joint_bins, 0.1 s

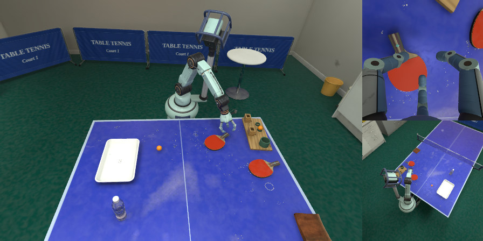R joints -32 14 106 9 35 33, 411 316 144, 15 31 -94, 98 -16 10, 58, tips 0 -37 146, 32 18 147, -32 18 147. Torso joints 153. Base. Camera 1513 -143 1178, -76 7 -65, 6 100 3

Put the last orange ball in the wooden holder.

136 127 130 127 126 133 104 128 128 128 128 128 128 128 128 128 128 128 128 128
